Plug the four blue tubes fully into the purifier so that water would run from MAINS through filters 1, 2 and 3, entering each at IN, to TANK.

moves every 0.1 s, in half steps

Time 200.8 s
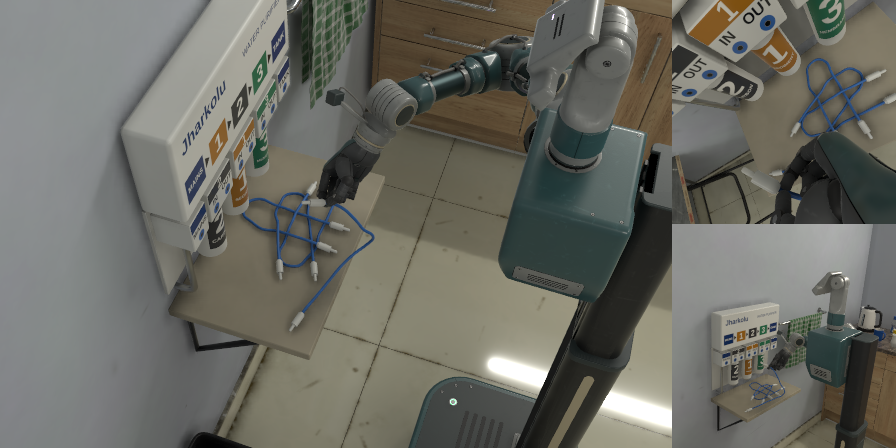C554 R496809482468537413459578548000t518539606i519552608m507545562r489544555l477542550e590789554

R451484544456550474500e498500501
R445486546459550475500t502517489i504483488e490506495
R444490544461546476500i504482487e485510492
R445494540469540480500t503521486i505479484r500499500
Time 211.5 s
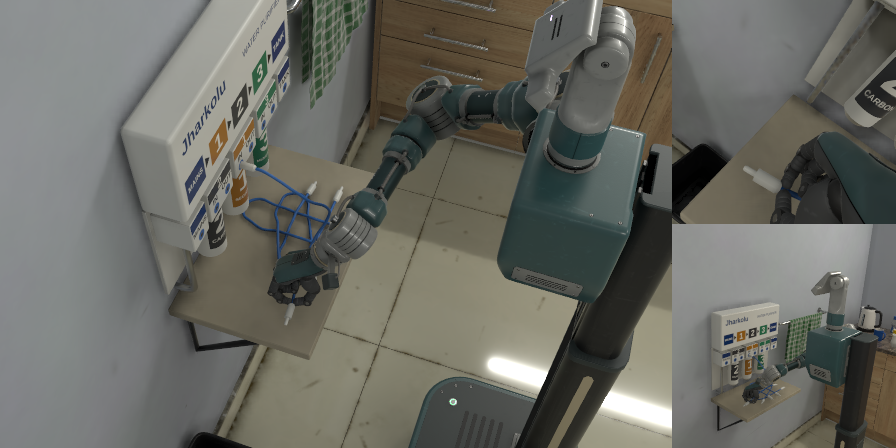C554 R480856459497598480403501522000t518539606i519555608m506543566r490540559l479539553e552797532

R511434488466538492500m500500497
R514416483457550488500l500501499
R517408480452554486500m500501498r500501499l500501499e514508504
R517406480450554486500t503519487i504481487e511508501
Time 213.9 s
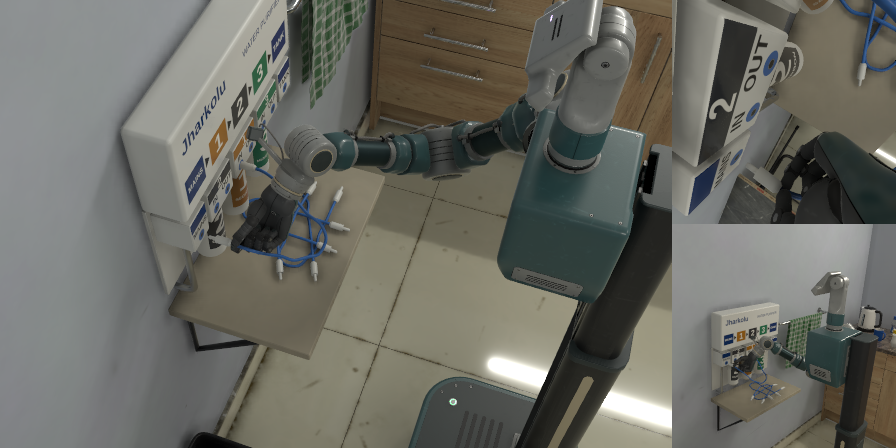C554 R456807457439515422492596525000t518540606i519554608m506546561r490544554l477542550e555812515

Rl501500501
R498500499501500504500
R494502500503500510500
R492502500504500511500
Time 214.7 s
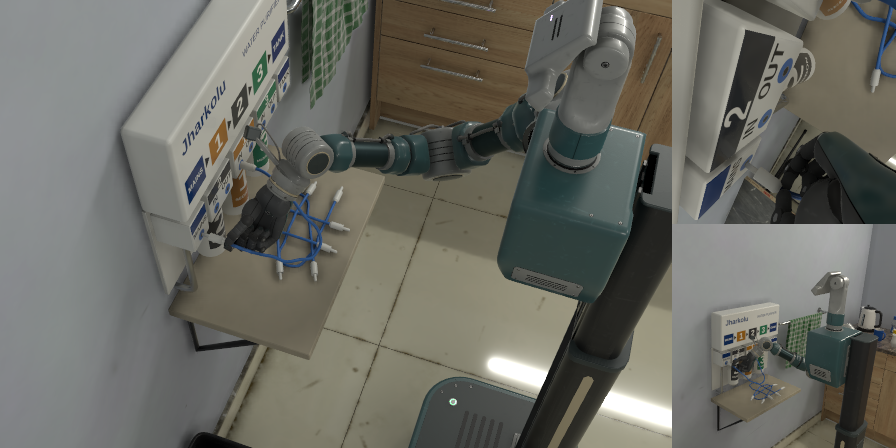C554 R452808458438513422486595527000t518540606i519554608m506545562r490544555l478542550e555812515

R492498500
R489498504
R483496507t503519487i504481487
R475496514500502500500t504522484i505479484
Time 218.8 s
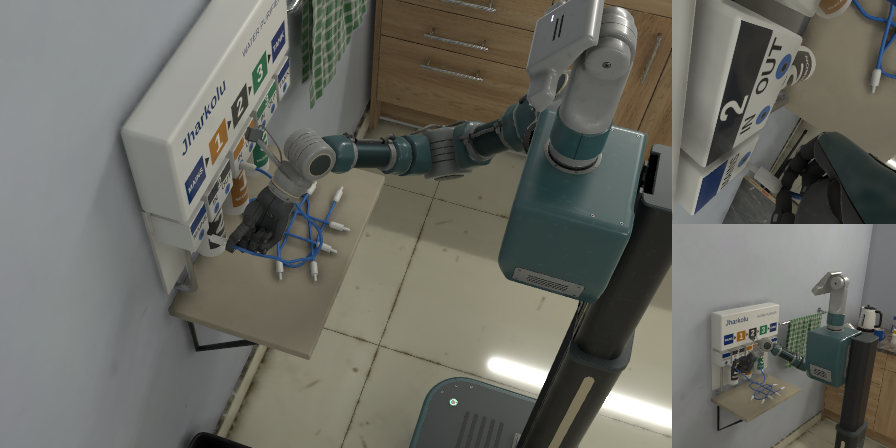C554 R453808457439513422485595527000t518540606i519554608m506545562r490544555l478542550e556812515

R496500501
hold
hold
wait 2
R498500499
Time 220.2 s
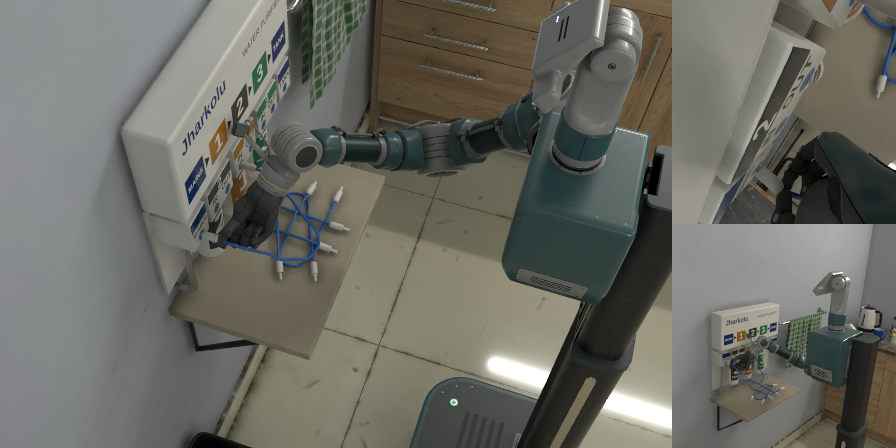C554 R449807459442514420487596527000t517540606i519554608m506545562r490544555l478542550e551809515

R465494523t506528477i507474477
R469496522t506530473i507472473
R479498515e497492509
R494498502i508471473
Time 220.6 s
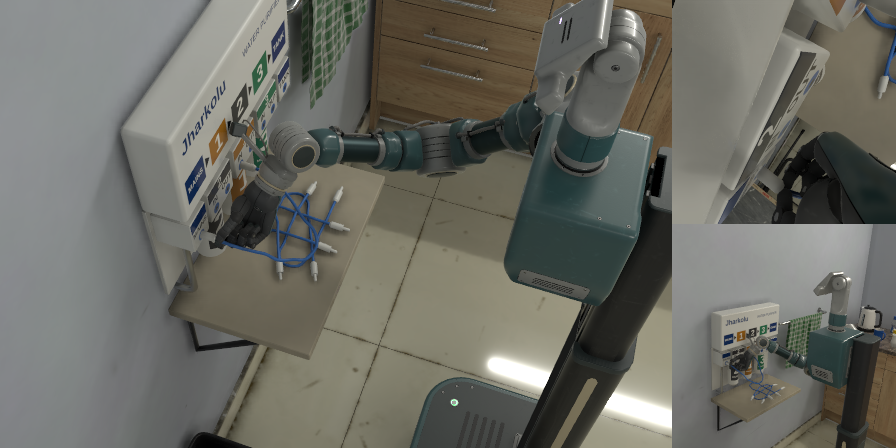C554 R448807459441514420487596527000t517541606i519555607m506545562r490544555l478542550e551809515

R504500499i508471474
R506500498t506528474
R506500498
hold
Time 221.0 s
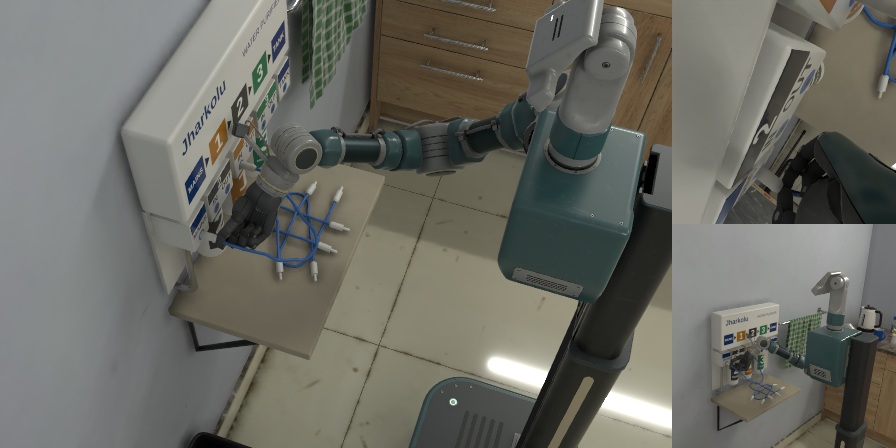C554 R449808459440514421487595527000t517542606i519555607m506545562r490544555l478542550e552810516

hold
R502500499t506526478i507473478m500500501r500499501l500499501
R500500500t503513490i503486490m500499505r500500503
Rt501495500i500504499m500497507r500497508l501498505
R502498501t500487501i498511500m500499510r500498506l501498506
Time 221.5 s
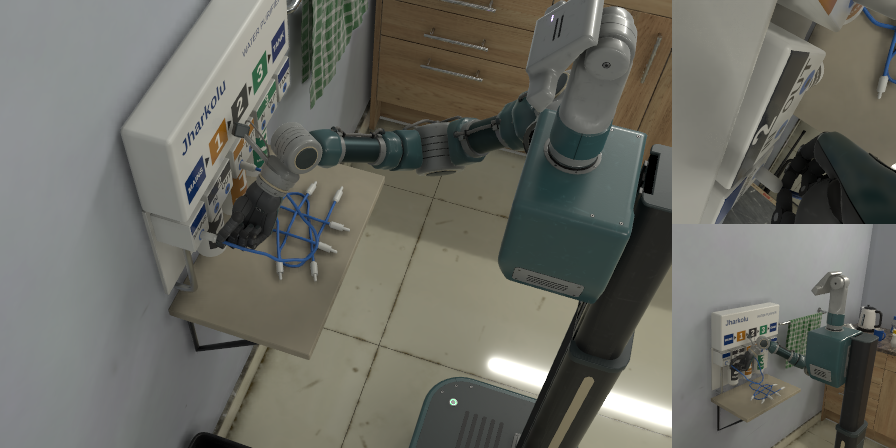C554 R449808459441514421487595527000t518540606i519555607m506544566r490543558l478541552e552810516

R508496506t500486501i498513500
R514496510t499487501i498510501r500500502
R521492508t500496500i500503500m500500502r500500502l500500502
R531488505t500501500i500499500m500500501r500500502
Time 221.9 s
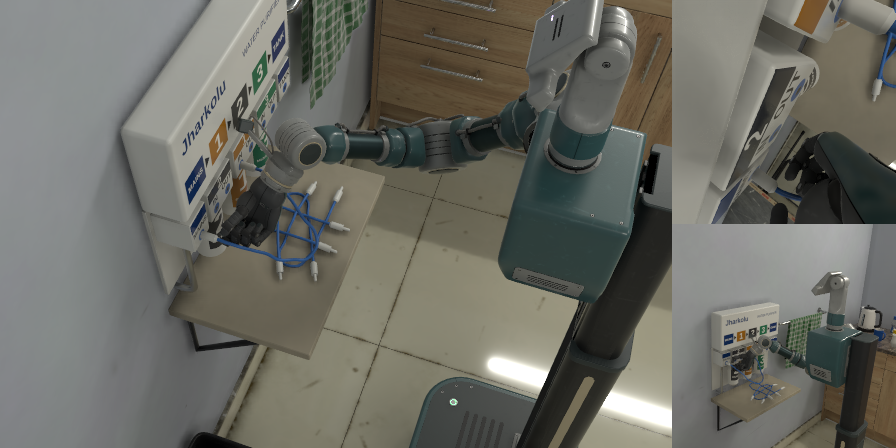C554 R451807461440514421487595527015t517526607i517567608m506544574r490541563l478539557e554810518

R551478495507494502500r500500502l500500502
R571468487514490504500t500498500i500503500
R590464485523482506500r500499501
R601470490533476505500r500499501l501500501e521478548
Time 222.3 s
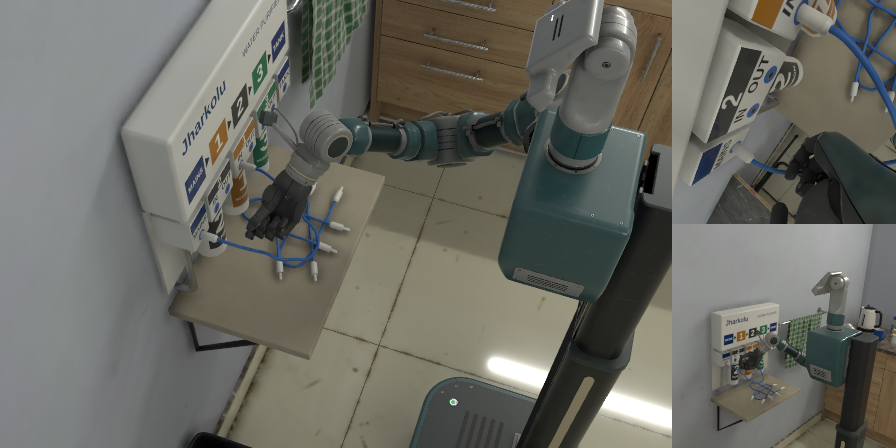C554 R462802460444518419484593532014t517527607i517568607m506544574r490541565l478539559e559810523

R613484507545468505500e526466565
R619500529554464507500
R622510543556460506500
R615518549556460506500
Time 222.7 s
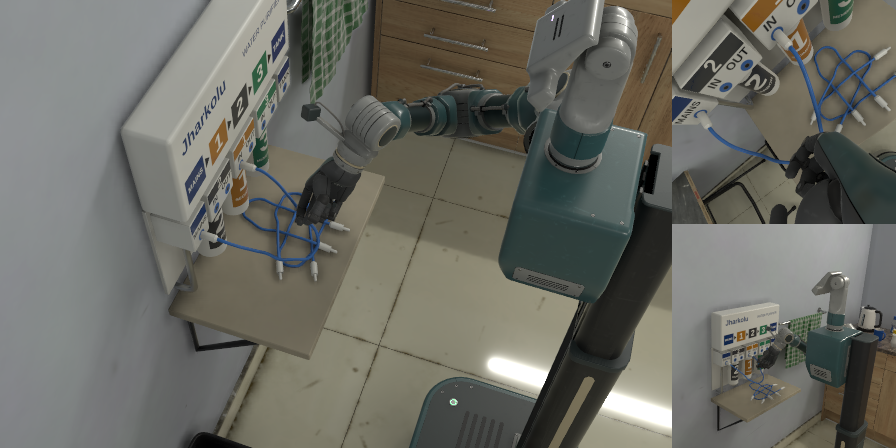C554 R489801465463547420468575558017t517525607i517570607m506544574r490540566l479539560e567803537

R594536563554458507500
R574554580552456507500
R561566590551456510500
R558570593551456510500e610432561
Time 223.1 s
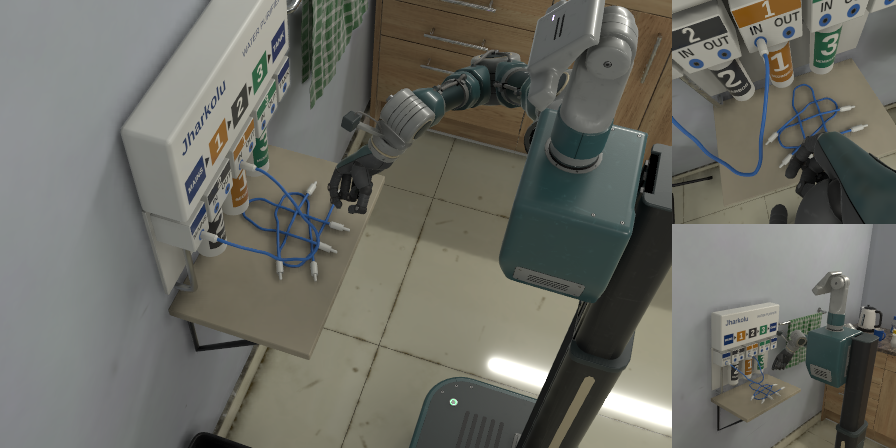C554 R507812482482573435445548569017t517525607i517570607m506544574r490540566l479539560e585793551

R556572594551456510500
R555572592548456508500
R553574591547458509500
R548578590545460511500
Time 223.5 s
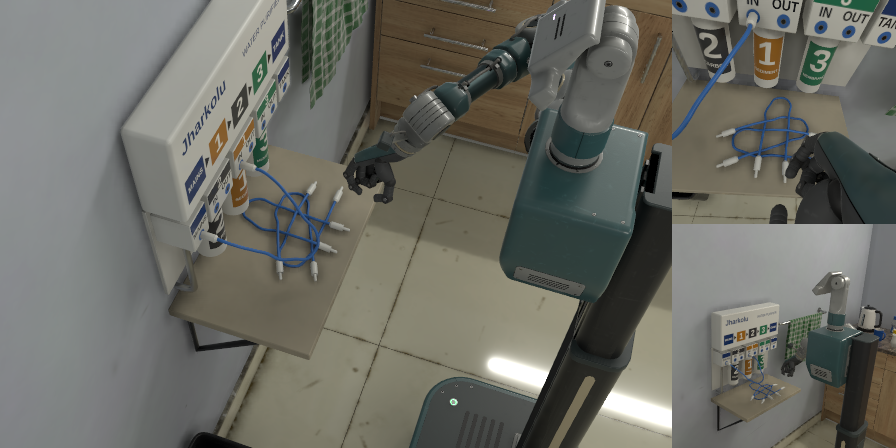C554 R517826500493590457425524561017t517525607i517570607m506544574r490540566l479539560e606778559

R531590587535464512500
R512600582522470512500
R493600573512478511500
R477588563507484510500
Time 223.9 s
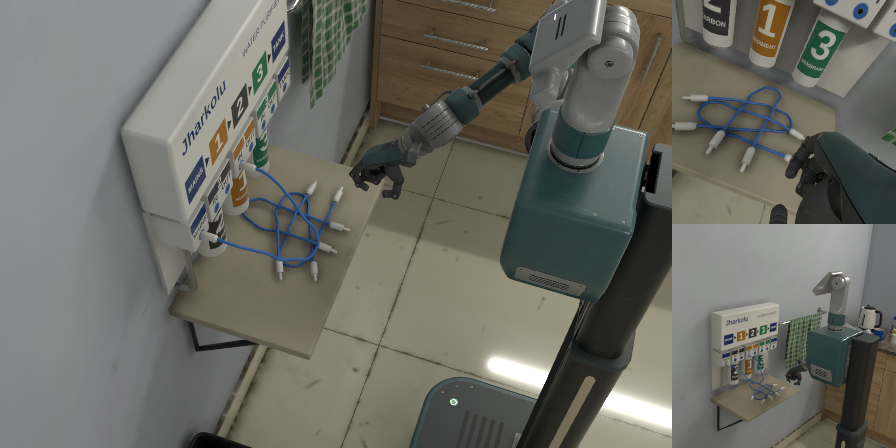C554 R523846519493597476410505544017t517525607i517570607m506544574r490540566l479539560e616771560

R452560550504490507500
R430534538
R416516532e444536496
R415512530501500502500e440532495
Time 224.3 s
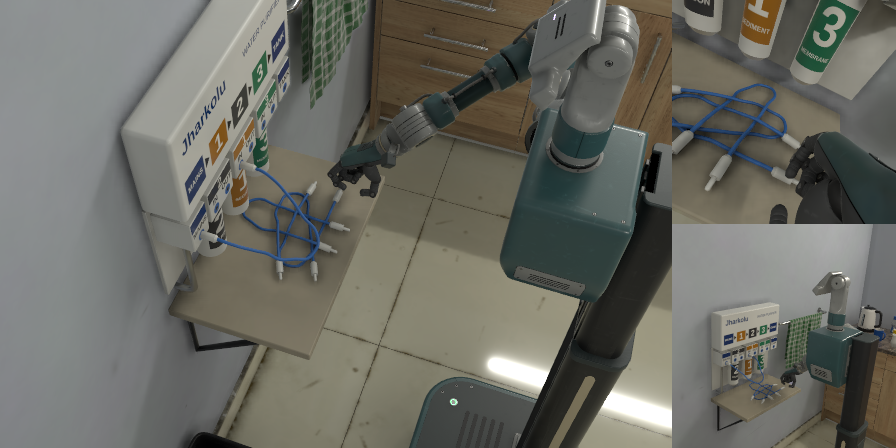C554 R509858530491597477408501538017t517525607i517570607m506544574r490540566l479539560e608779558

R415510530e437528492
R418510527
R434506522
R452504515
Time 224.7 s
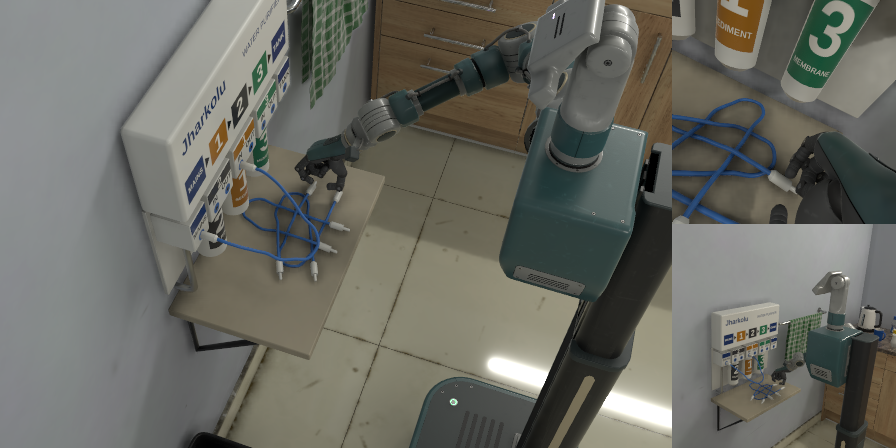C554 R493860537491597477407500538017t517525607i517570607m506544574r490540566l479539560e596785557

R477502507
hold
hold
R501498498
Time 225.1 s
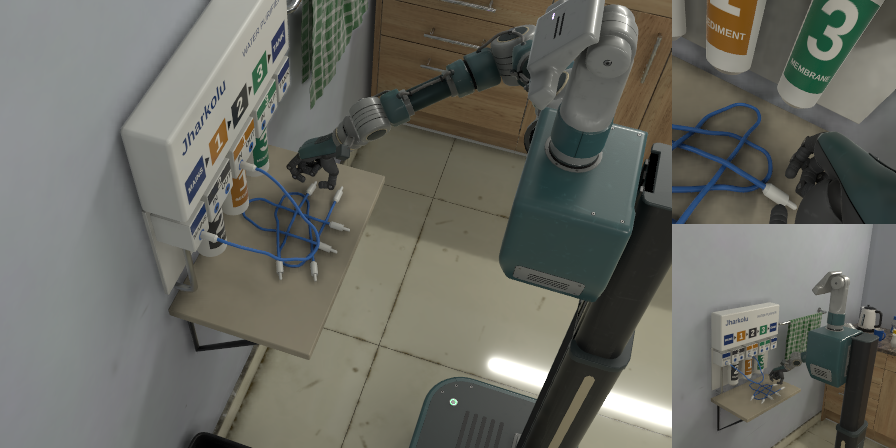C554 R490860538491597478408500538017t517525607i517570607m506544574r490540566l479539560e593786556

R499502498t500503500i500497500
R499512498500502500500t500503499i500498499
R499522498t501508497i501493497m500500497r500500497l500500498
R499526498t500502500i500497501m499500500r500501500l500499500
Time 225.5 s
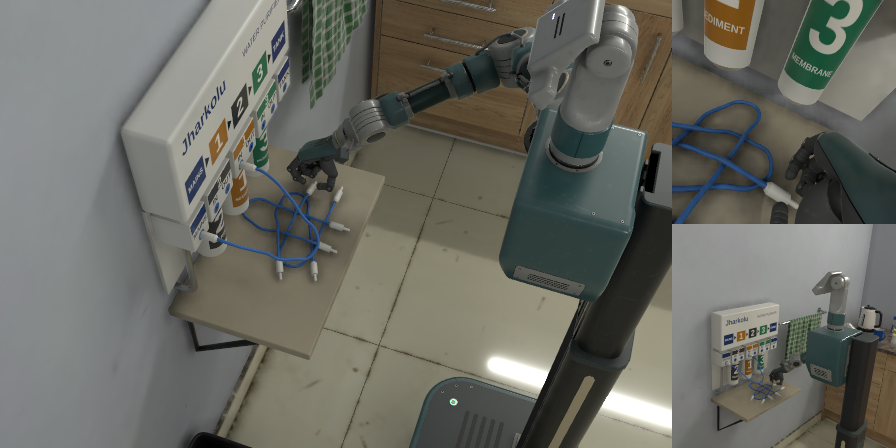C554 R489863538490597478408500539012t518528606i518567606m506544574r490540566l479539559e593787555

R501524498t500503499i500496499m500500499r500500499l500500499
R501516496t499497502i499500502m500500502r500500502l500500501
R501508498t500501501i500496501r500500501
Rt500502501
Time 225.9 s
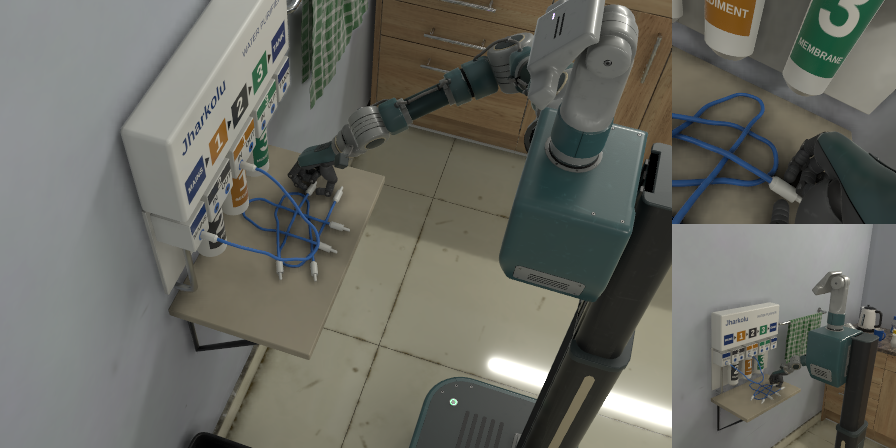C554 R489867538490597477408500539010t517529606i518564608m506543574r490540566l479539559e592789554

Rt500504500i500495500
Rt500504500i501495500
Rt500503500i501495500
R501494498t500501500i500499500
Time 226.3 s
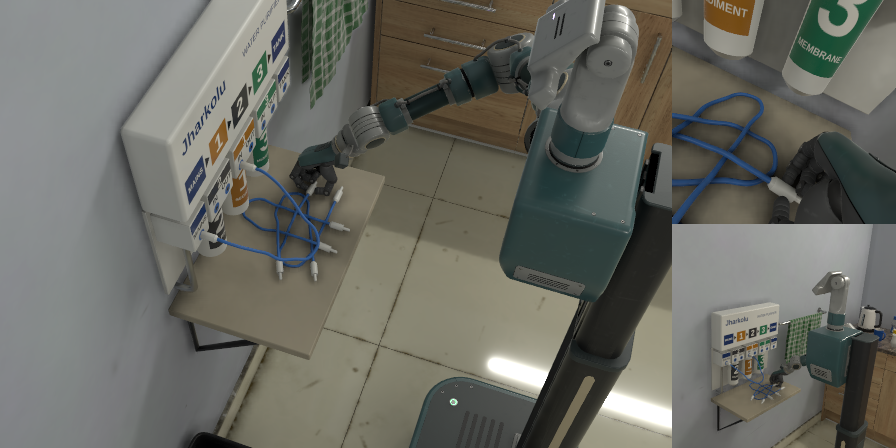C554 R489867538490597478408500539004t518533606i518559608m506543574r490540566l479539559e592789554

R501488496502502499500t501506497i501493496m500500498r500500498l500500499
R500484492510500497500t502513492i503487491m500500497r500500497l501500497
R501486483519500492500m500500497
R500484473529500487500t501509496i502490495m500500497r500500497
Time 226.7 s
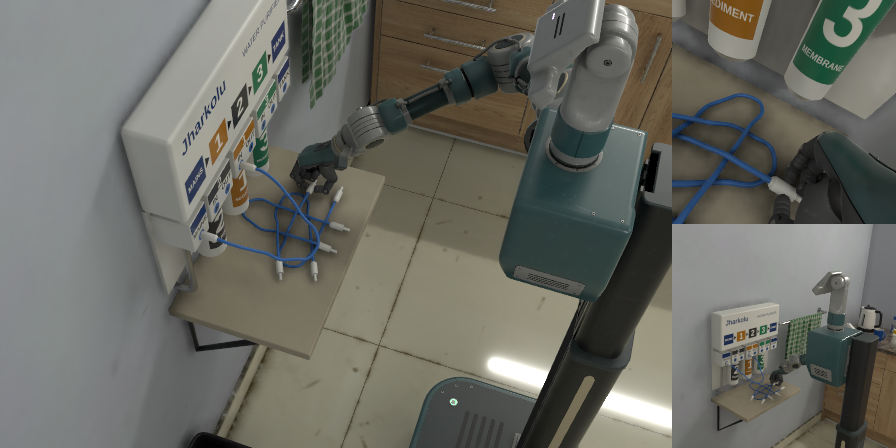C554 R489864537493598484408500539001t518535605i518558607m506544572r490540564l479539557e591789554

R500482465537498485500t500507498i501492497m500500497r500500497l501501497
R499484456532496488500t501508497i502491496m500500497
R499490448522494491500t501507497m500500497r500500497
R498496444513490496500m500500497r500500497l500500498e473512487
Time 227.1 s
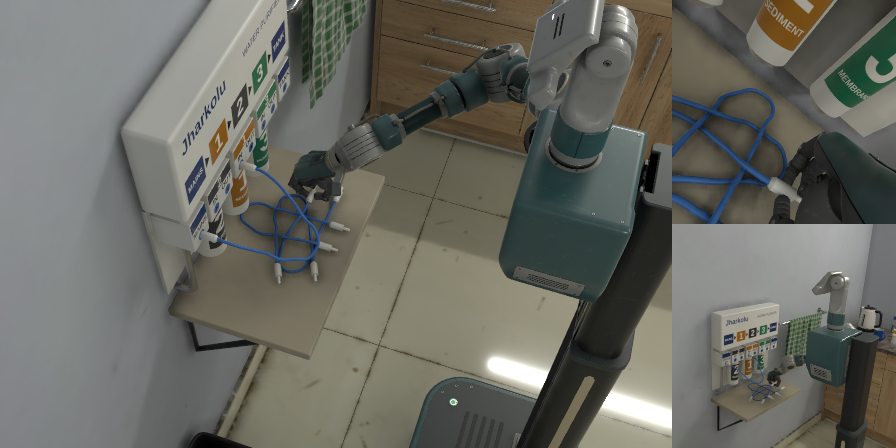C554 R489862530502600505407500537001t518534606i519558608m506544568r490540561l479540554e586793551

R495498441508488498500m500500497l500500498e476510489
R491500442502488499500m500500497r500501497l500500498
R488504445499488498500m500500497l500501498
R479506450496486501500
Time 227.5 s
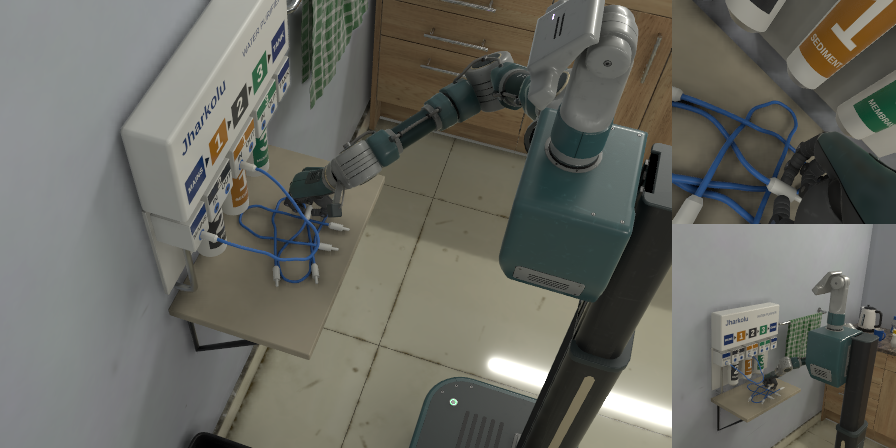C554 R488862520502600508405499530002t518534606i520557608m506544565r490541558l479540552e581796548

R473510454492484502500
R471512459487486504500t501508496m500501499r499501499l500501499
R474512464485490505500
R482508474487496504500
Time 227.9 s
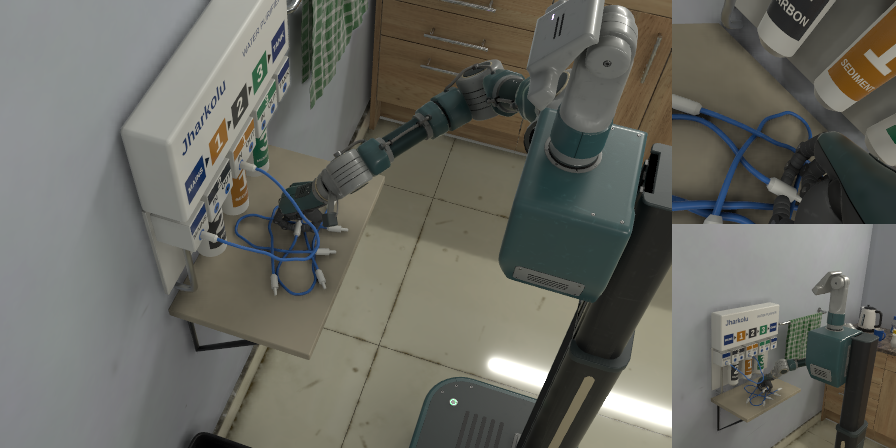C554 R482864511500600502402500521002t518534606i520557608m506544563r490542556l478541551e577798545

R491506484490498501500t500506497i500494497r500501500
R495502491t500502499i500498499r501500500
R499500496498500501500t500499500i500501500
Rt500498500r500499500
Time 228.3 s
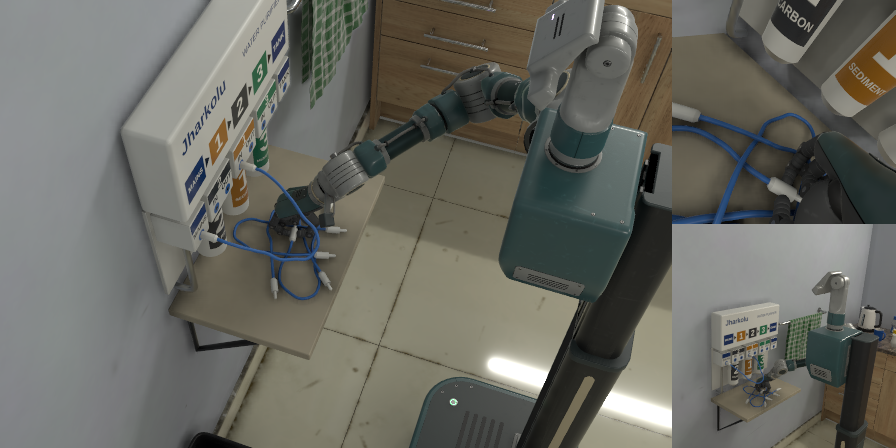C554 R480865508499600496402500519003t518534606i519559608m506545563r491542556l478542551e576799544

Rt500497500i500501500
Rt500497500i500502500
Rt500494500i500507499m500499502r500500502l500499501
Ri499507499m500499506r500499504l500498503
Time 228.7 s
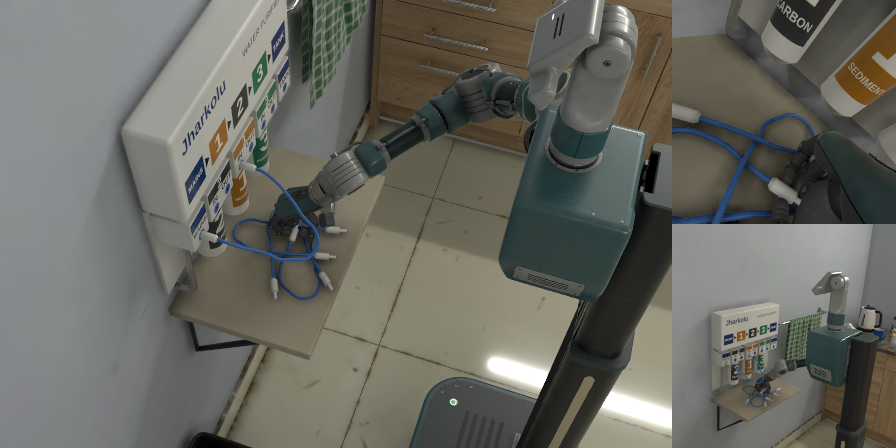C554 R480865508499600495402500519008t518530606i519561608m506544563r490541556l478542551e576799544

Rt500498500m500499508r499501505l500498506
Rm500499507r500499506
Ri499500500m500500506
R501496498r500499504l501500502
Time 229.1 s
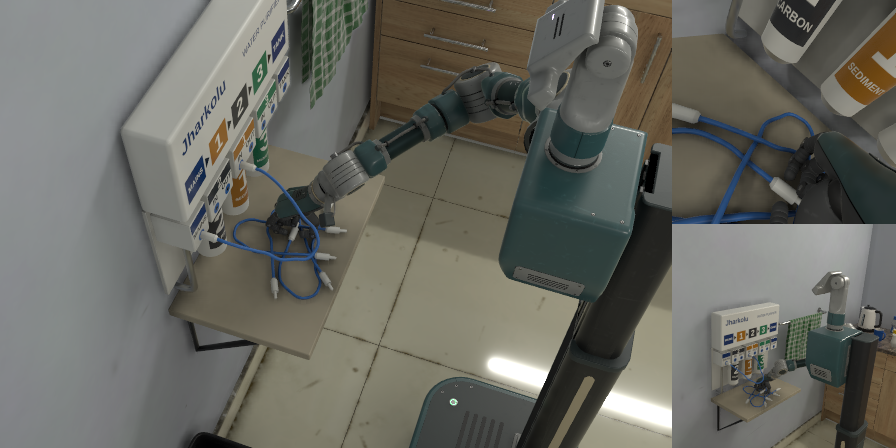C554 R480865508499600496402500519012t518527606i518567607m506543572r490540563l478539556e576799544

R501494498
R501482498r500500502l500500502
R501470498l500500502
R499460498
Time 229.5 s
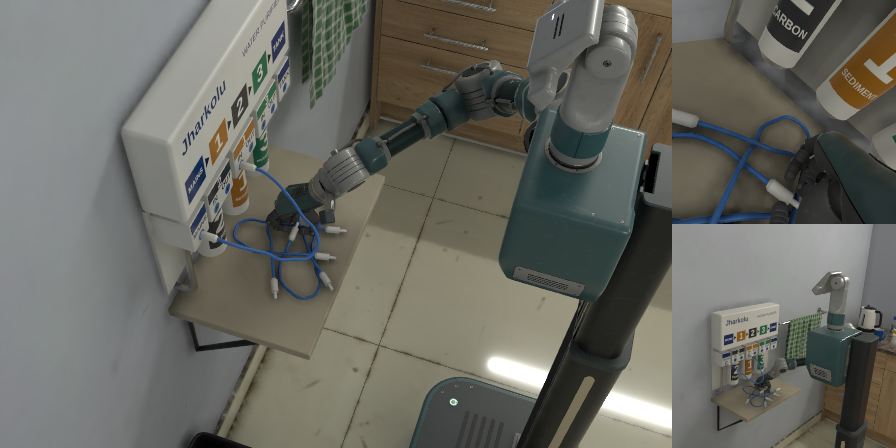C554 R480862508499600496402500519012t518528606i517566607m506543574r490540566l478539559e576798545

R501462498e496482514
R501474498
hold
hold
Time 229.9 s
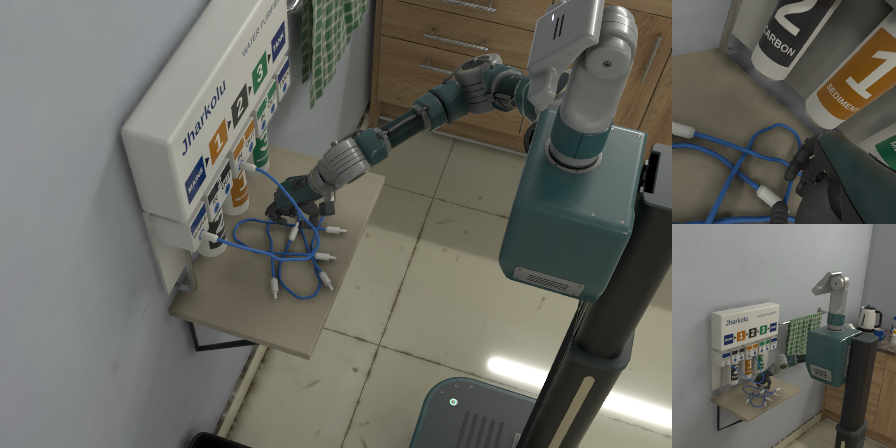C554 R480857508499600496402500519012t518528606i517566607m506543574r490540566l478539559e576796547

hold
R506498498498490499500t500501500i500499500
R510496499495476497500
R518496503491460497500
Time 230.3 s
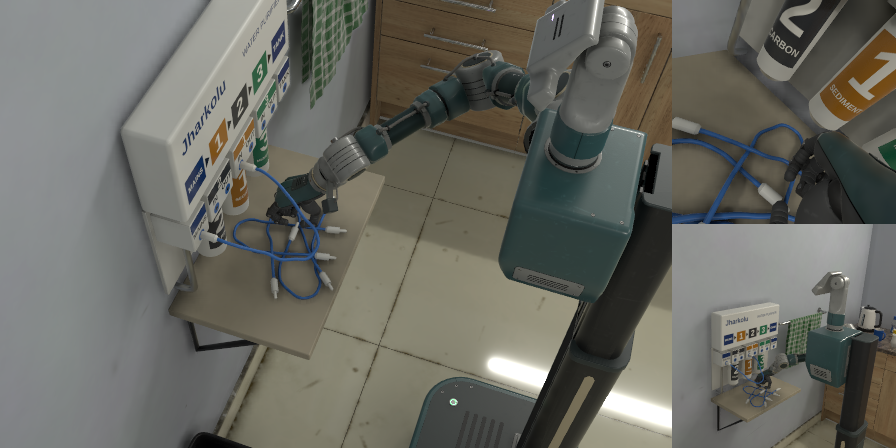C554 R481857508500600494401501512012t518528606i518566607m506543574r490540566l478539559e576794548

R521494502488448493500
R524494503485442492500
R521492502485440492500
R522496504486440494500
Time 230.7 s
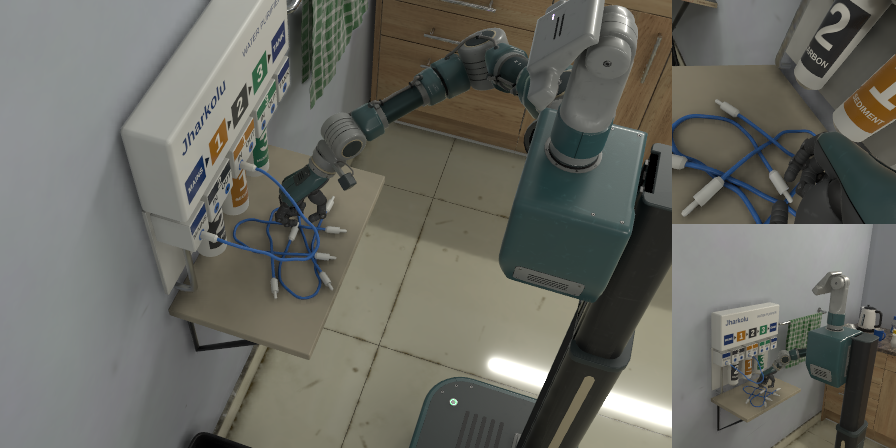C554 R485856508508599487403505478011t518528606i518566607m506543574r490540566l478539559e576785554

R521500502486440494500
R524508503485438492500
R523512499483436493500
R525516499483436493500
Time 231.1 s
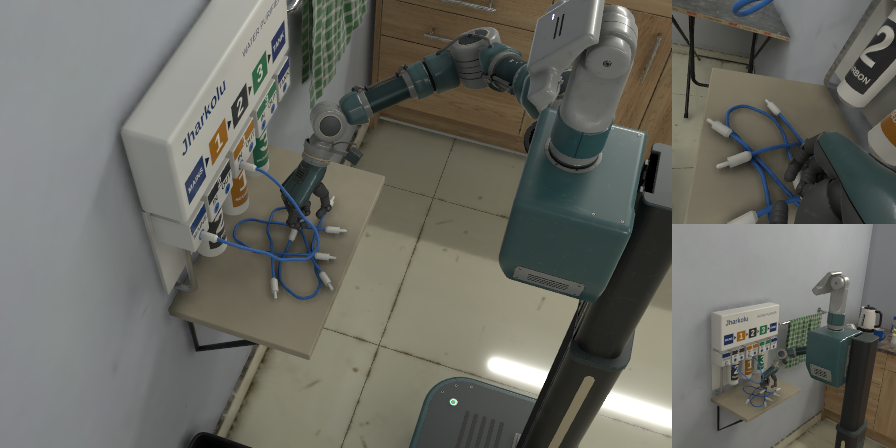C554 R490857509520597483422506438011t518528606i518566607m506543574r490540566l478539559e572785552

R525516499483438493500
R520512498486448494500
R514508498491464497500
R508504498498480499500
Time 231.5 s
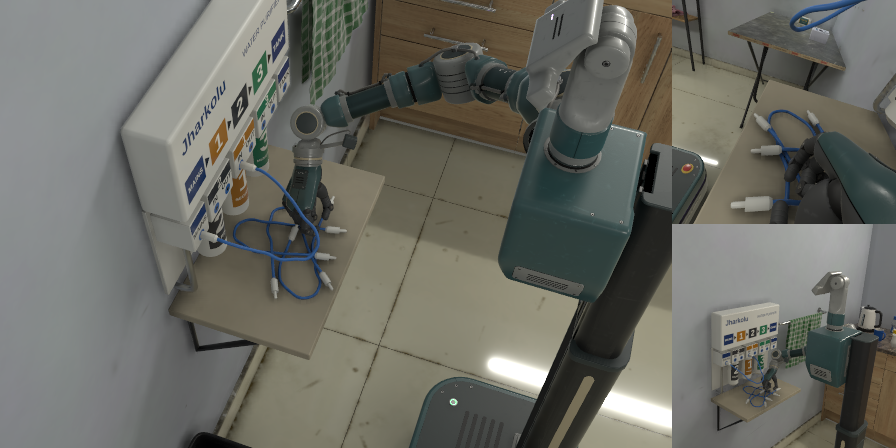C554 R495860509532593483454500411011t518528606i518566607m506543574r490540566l478539559e564789546

hold
hold
hold
R504514499501496502500
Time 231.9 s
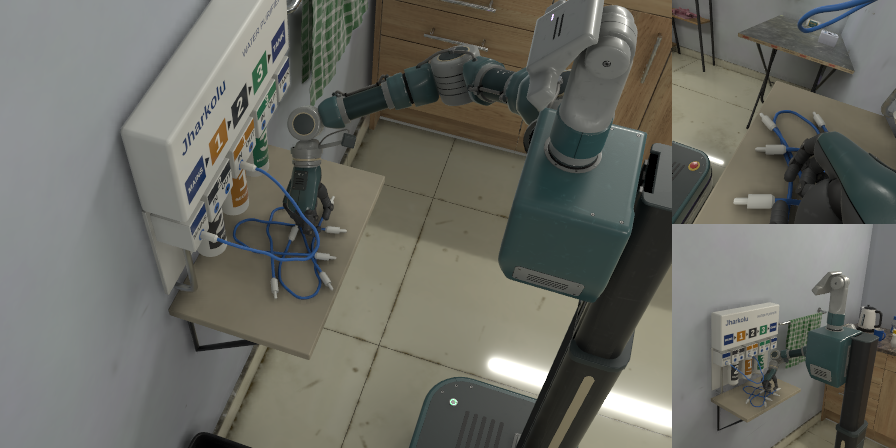C554 R495860509533593484457500410011t518528606i518566607m506543574r490540566l478539559e563789546

R506526500502492506500t500506498i501494498m500500499r500500499l501500499
R506530498t500502500i500498500m500500501r500500501l501500500
R503524497501498502500t500504499i501496499m500501500r500501500
R499516498t501513495i502488495m500500498r500501498l500500499
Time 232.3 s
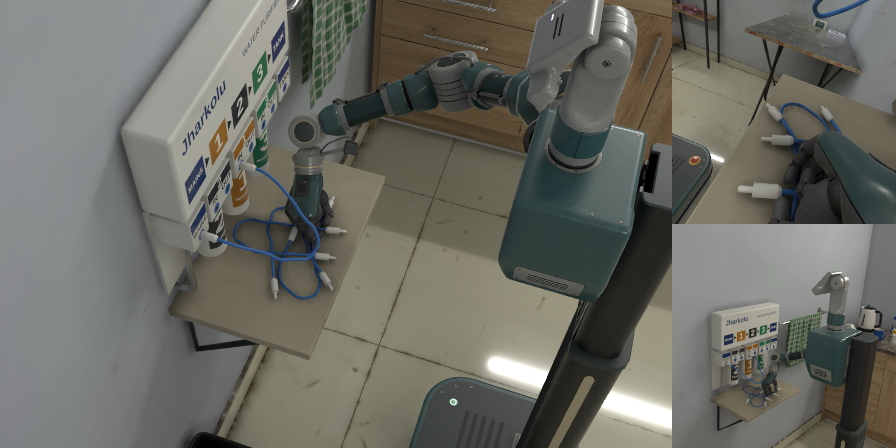C554 R496866510531594486460499408006t518532605i518562607m506544574r490540566l479539559e562791544

R498508501t499502501i500496501m500500501r499500500l500500501
Rt500500502i500497502m500500501r500500501
Rt500499501i500498501r500500501l500500501
Rt502515491i503485490m500500498r500500498l500500498
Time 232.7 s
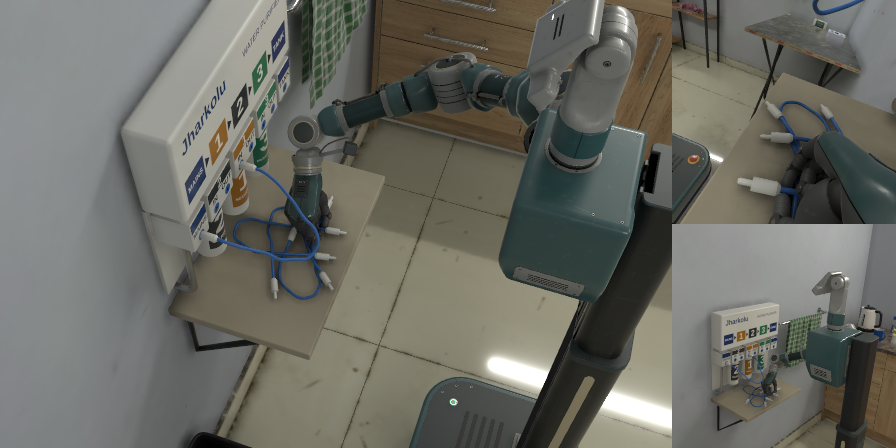C554 R495867510531594486460499408000t518536606i519556607m506543574r490540566l479539560e562792543

Rt504527480i506476480m500500497r500500497
Rt504529477i506474478m500500497r500500497l501500497
Rt504527479i506475480m500500497r500500497l501501497
R502494499m500500497r500500497
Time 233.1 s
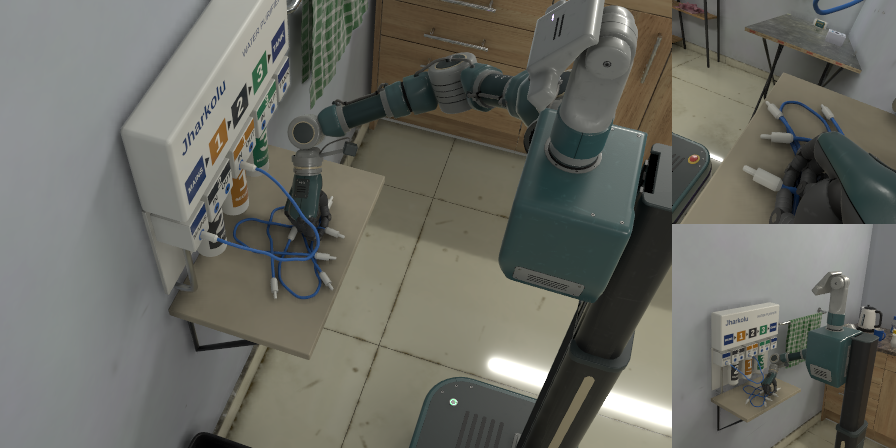C554 R495867510531594486460499408000t519539604i519554605m507544571r490540563l479540556e562792543

R502488501500502500500t504527479m500500497r500500497l500500498
R505480503500516500500t504526480i506475481m500500497r500500497l500500498
R509472503500530500500t503523484i505477484m500500497l500500498e541484531
R512470505500538500500t502520487i504480487m500500497r500501497l500501498e551480537
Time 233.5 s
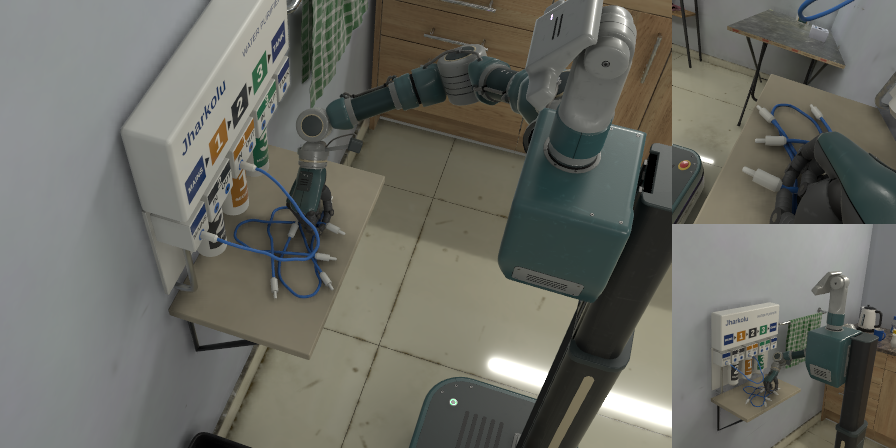C554 R496863511529594483451499413000t519540604i519555606m507544567r490540559l479540554e567790547

R512470505500536500500t502516490i504483490m500500497l500501498
R509482502499524498500t501514492i503485492m500500497r500501497l500501498
Rm500500497l500501498
Rm500501498r499501499
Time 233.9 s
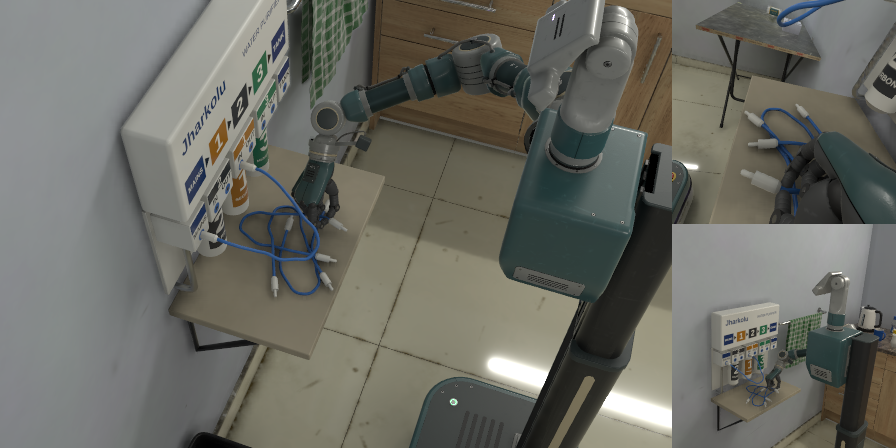C554 R498860511526594478436499423000t518538606i519554607m507544563r490541556l478542551e574787552

R499498498
Rr499502500
hold
hold
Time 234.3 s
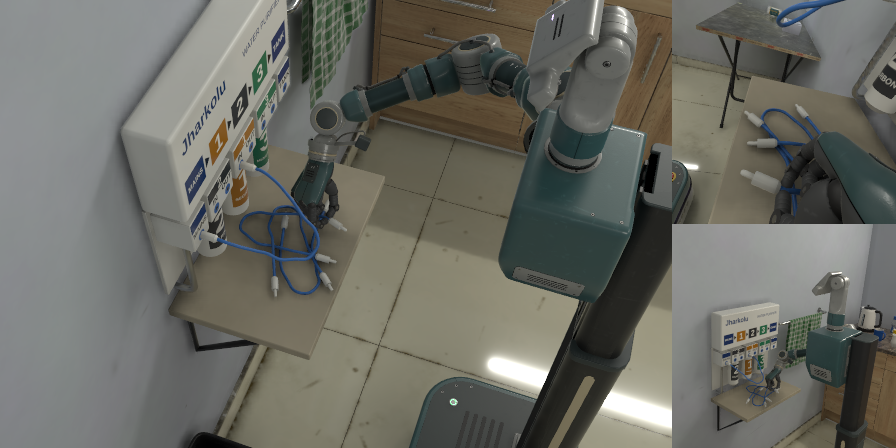C554 R497859511526594478437499423000t518538606i519554607m507545562r490543556l478542551e573787552

hold
hold
R501498498
hold
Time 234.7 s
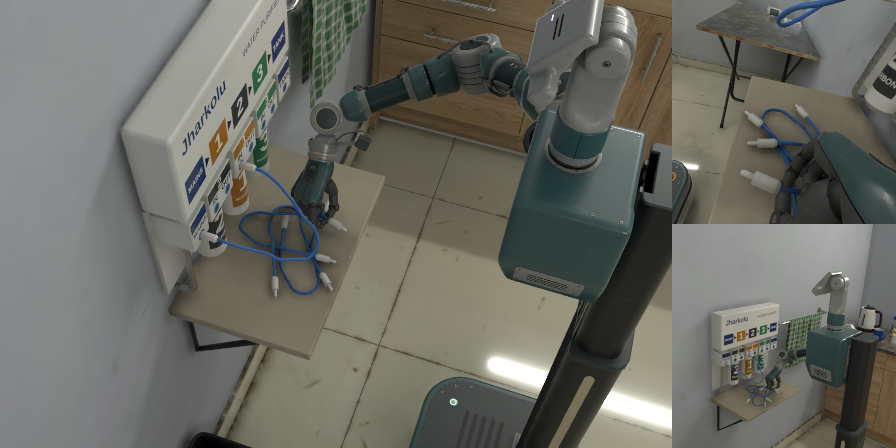C554 R497859511526594478437499423000t518538606i519554607m507545562r490543556l478542551e573787552

hold
R506478505498508499500
R510454512497520497500
R514426519496534495500
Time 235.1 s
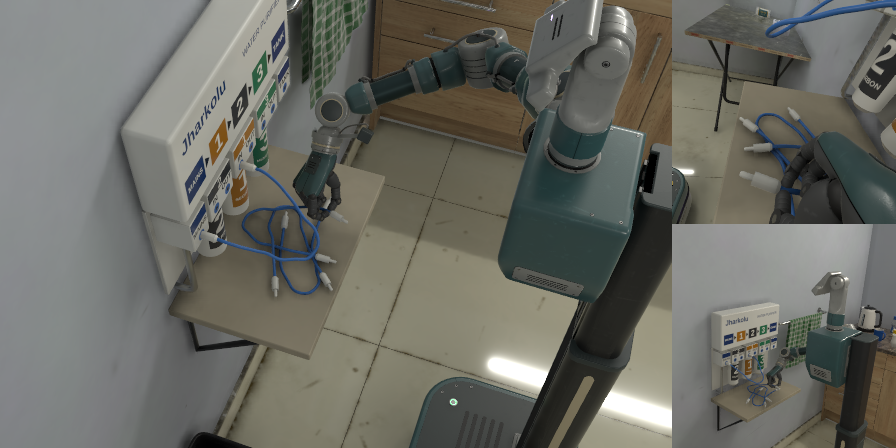C554 R498855513526593475432499427000t518538606i519554607m507545562r490543556l478542551e577785554

R517410522494544494500
R516414526496554493500
R514430527498562492500e566440530
R512442526500568492500
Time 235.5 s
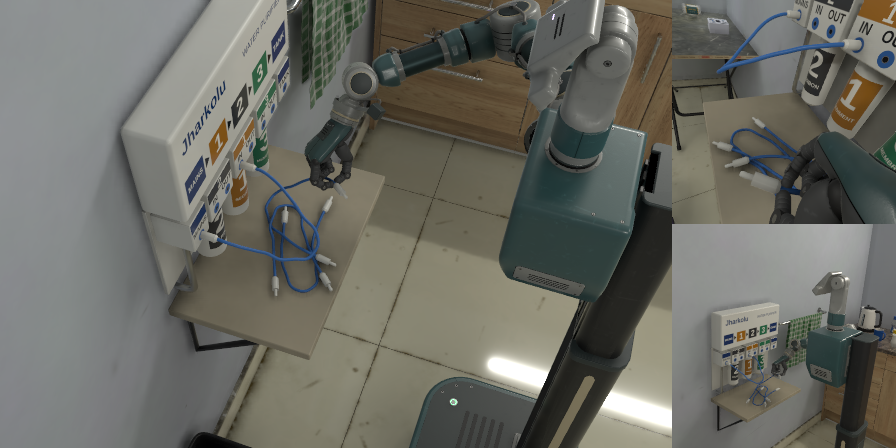C554 R501837519517591463407502462000t518538606i519554607m507545562r490543556l478542551e591774561

R512446526500570492500t502518488i504483488
R513450523500572492500t502517490i504484490
R511450522499572490500t502520487i504481487
R508452512492568488500t503522484i505479484
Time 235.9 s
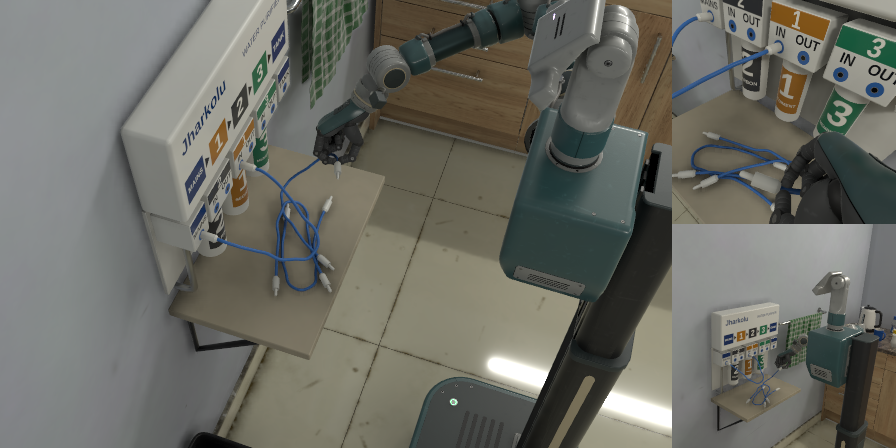C554 R503826524502591458401508512000t518539606i519554607m507545562r490543556l478542551e602763564

R502454501482564482500t504525481i506477481
R497458489470558478500t504527478i506475478
R494458479459554477500t503524482i505477482r500500499
R494460473455552476500t503521486i505480486m500501498r500501498l500501499
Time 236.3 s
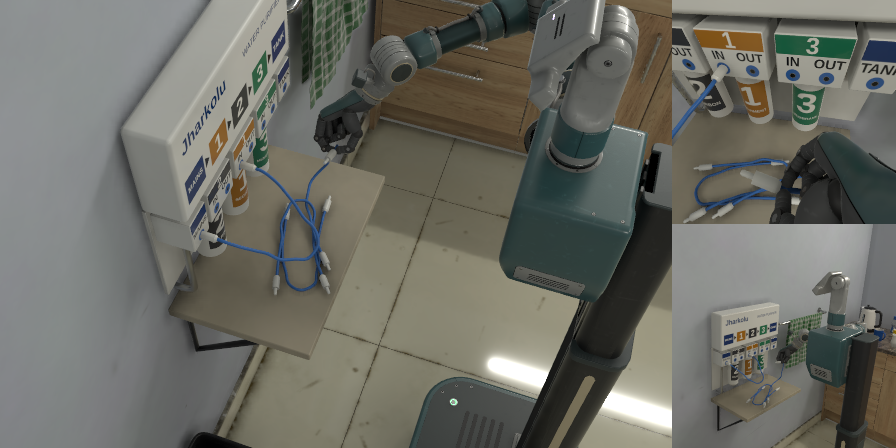C554 R502818522495581442413525543000t518539605i519554607m507545562r490543556l478542551e604761564

R494460473455552476500t502517490i504484490
R493460471455552474500t501515491i503485491m500501500
R495462470455552474500m500500501
R495462470455550476500r500500501l500499501
